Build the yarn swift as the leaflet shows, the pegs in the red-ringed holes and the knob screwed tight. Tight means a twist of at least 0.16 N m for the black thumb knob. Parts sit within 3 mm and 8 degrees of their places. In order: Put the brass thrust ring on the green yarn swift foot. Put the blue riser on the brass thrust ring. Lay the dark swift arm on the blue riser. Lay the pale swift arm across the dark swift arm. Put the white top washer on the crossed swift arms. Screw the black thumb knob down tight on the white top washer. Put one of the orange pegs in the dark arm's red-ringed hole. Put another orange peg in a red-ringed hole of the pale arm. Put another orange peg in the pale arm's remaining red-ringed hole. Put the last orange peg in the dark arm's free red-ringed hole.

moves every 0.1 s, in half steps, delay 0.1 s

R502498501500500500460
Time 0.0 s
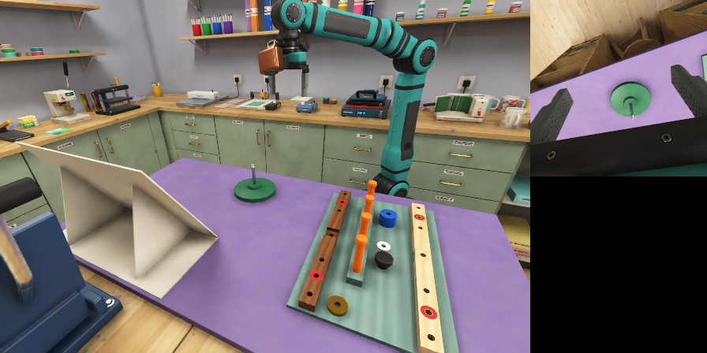C528 R518543473500600500583500445110

R502500493500500500460
R499504480500498500460
R492512453500494500478
R484522424500488500500
R475532399500484500500
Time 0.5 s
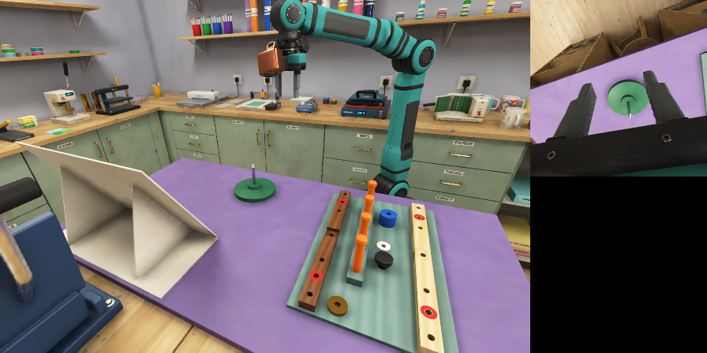C528 R517544469500600500584500446054

R473538381500480500500
R471540375498478501500
R472540371498474501500
R472540371498472501500
R476540370498470501500
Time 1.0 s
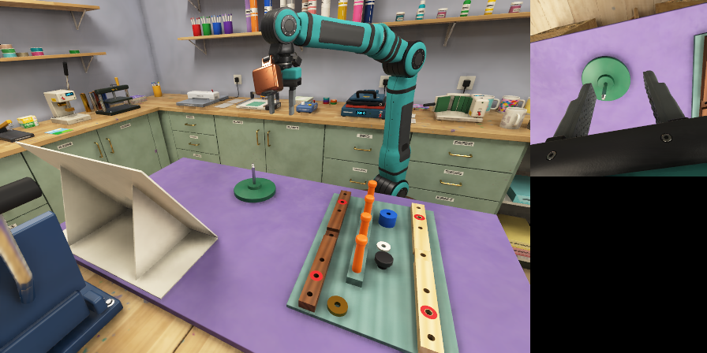C528 R510553444500600500592500460054

R478542369498468501500
R482542368498468501500
R486542369500466500500
R492542368500466500500
R498542368498464501500
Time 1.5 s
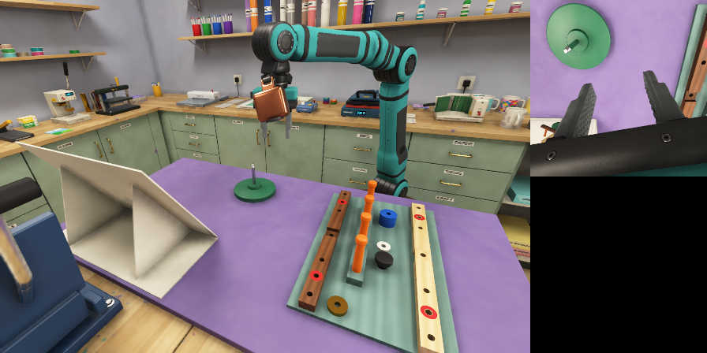C528 R505562416500600501598500482054

R502542367498464501500
R509542367498464501500
R513542368500464500500
R519542369498464501500
R526542371498464501500
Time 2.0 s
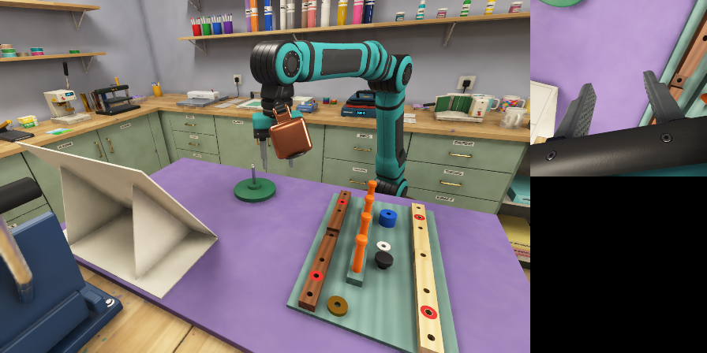C528 R506571388500600501600500509054

R534542371498466501500
R539542372500466500500
R545542374500468500500
R550542375499468498500
R552540377498470499500
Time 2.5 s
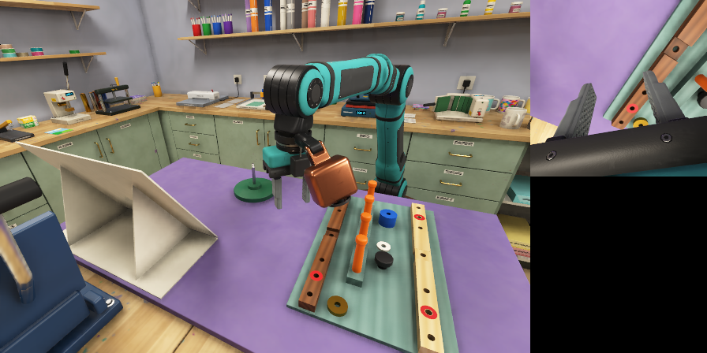C528 R513581361500600501594500533054

R553540379498472501500
R553542379498474501500
R553544379500476500500
R550546385499478498500
R544548400500482500500
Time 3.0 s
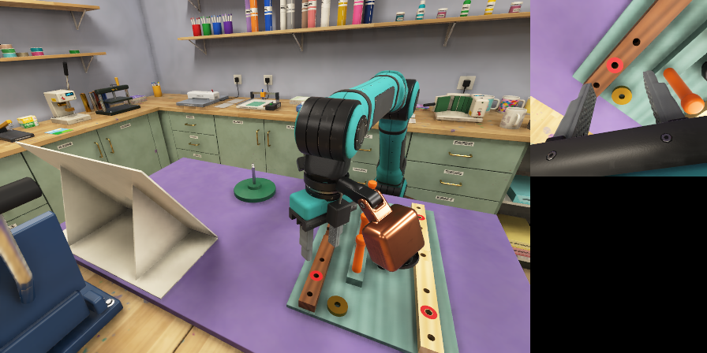C528 R523590335500600500586500551054

R533546427498488501500
R520538459498494501500
R509526485
hold
hold
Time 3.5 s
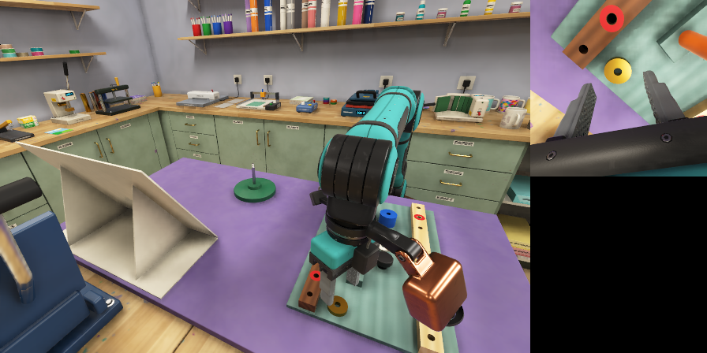C528 R529599322500600500582500557054

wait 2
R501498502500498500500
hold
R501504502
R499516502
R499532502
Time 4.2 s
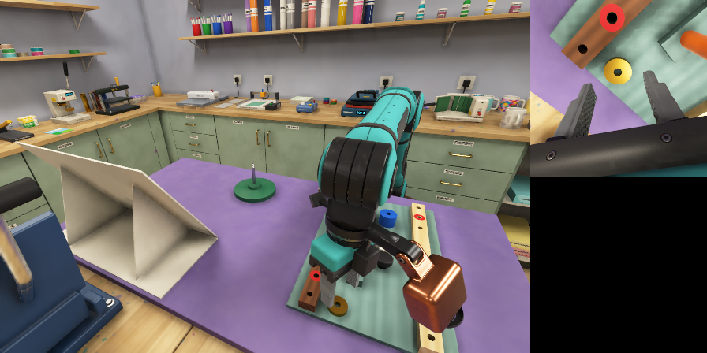C528 R529599322500600500582500558054

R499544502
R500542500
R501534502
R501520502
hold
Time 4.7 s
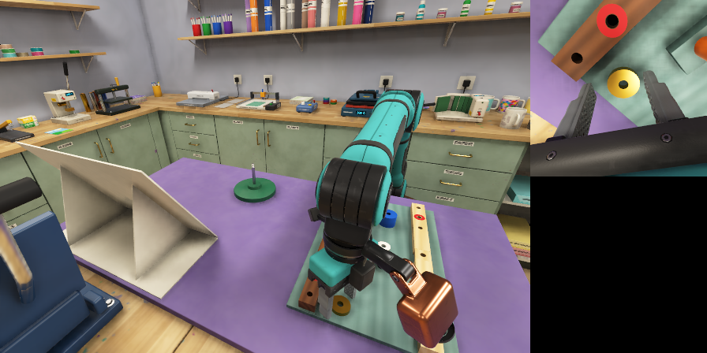C528 R528607322500600500582500558054

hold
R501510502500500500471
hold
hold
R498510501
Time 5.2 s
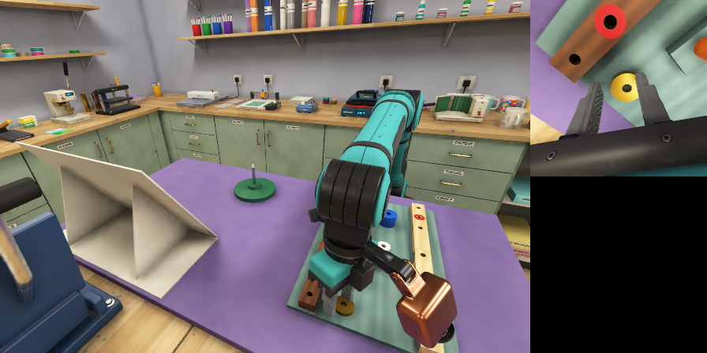C528 R529607322500600500582500558027

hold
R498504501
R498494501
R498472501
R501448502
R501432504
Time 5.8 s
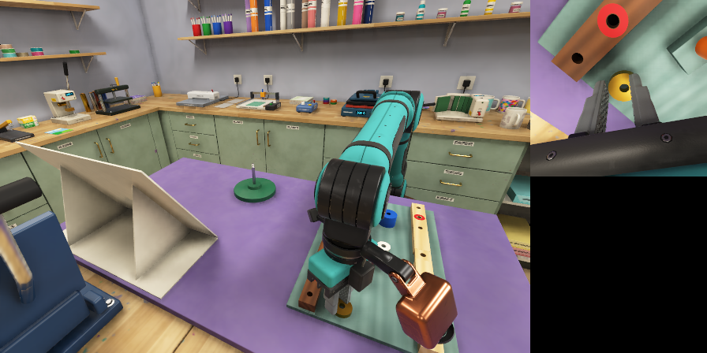C528 R528606322500600500582500558025

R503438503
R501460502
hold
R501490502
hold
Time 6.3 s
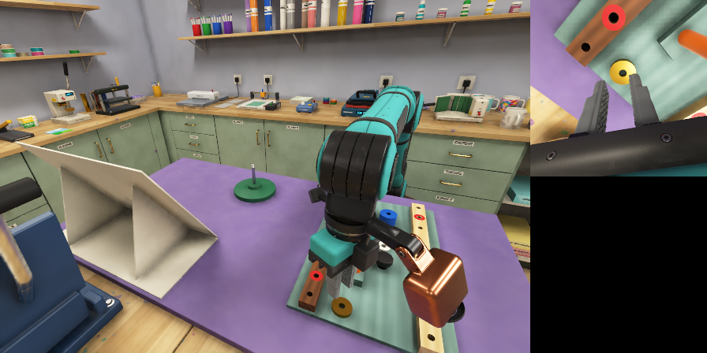C528 R528597322500600500582500558025

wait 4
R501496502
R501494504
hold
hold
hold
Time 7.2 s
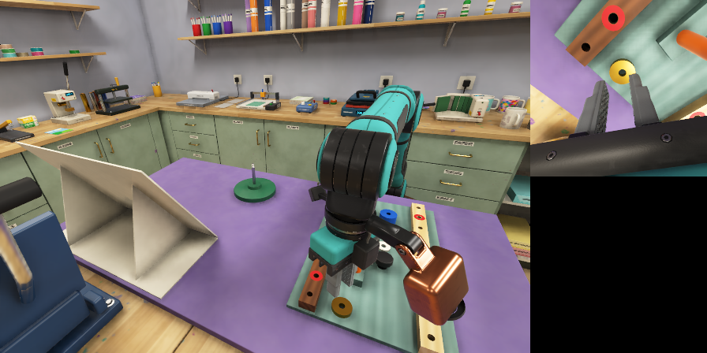C528 R528596322500600500582500558025

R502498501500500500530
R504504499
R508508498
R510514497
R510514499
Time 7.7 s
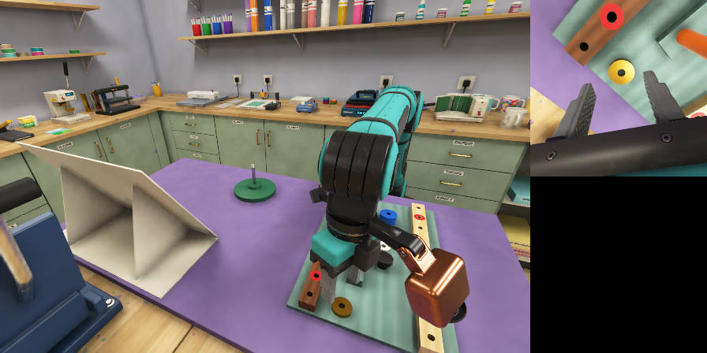C528 R529597322500600500582500558055

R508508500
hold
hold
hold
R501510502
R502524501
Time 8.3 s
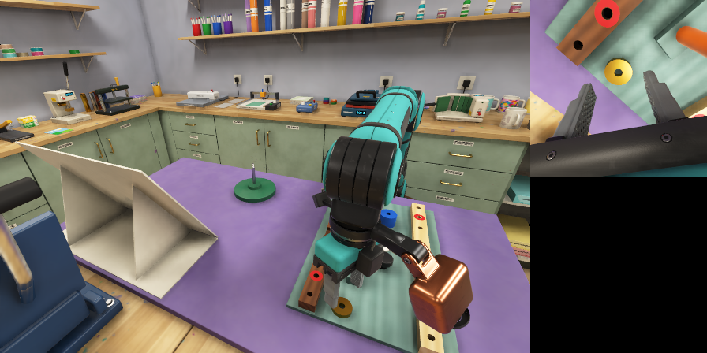C528 R530599322500600500582500558055

R502540501
R502546501
R501542502
R501530502
R501516502
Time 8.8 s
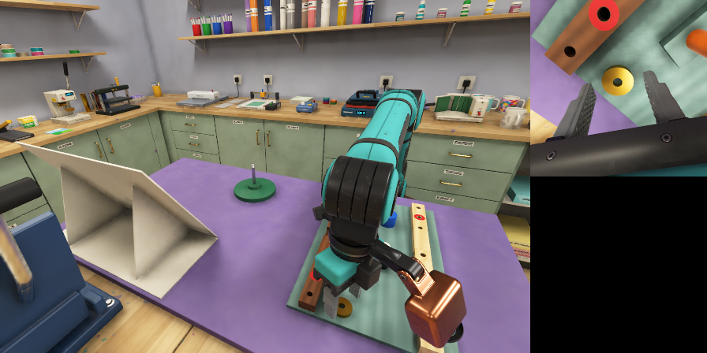C528 R530607322500600500582500558055

hold
hold
hold
R501498502500500500470
hold
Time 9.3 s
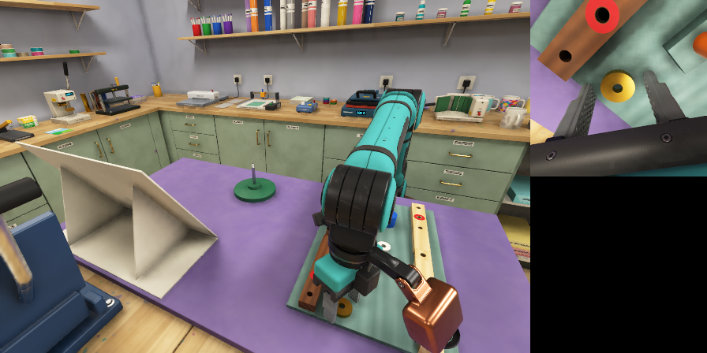C528 R530609322500600500582500558055

hold
hold
R501492502
R501482502
R501462502
R501442502
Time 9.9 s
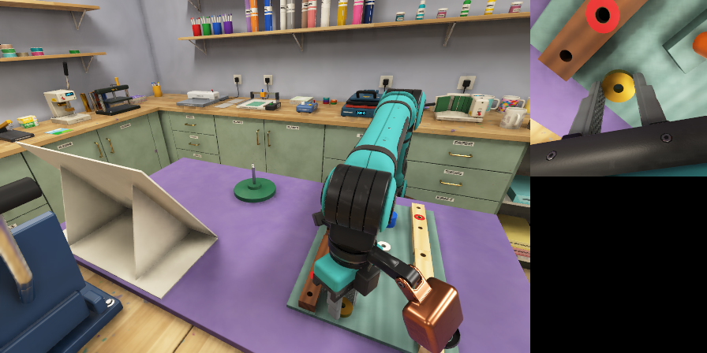C528 R530609322500600500582500558033

R501432502
R501440502
R501458502
hold
hold
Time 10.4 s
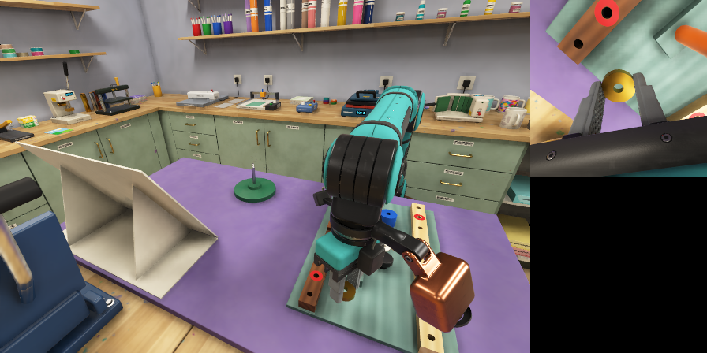C528 R530597322500600500582500558033

hold
R497488511
R491480527
R478472558500504500500
R465470588500506500500
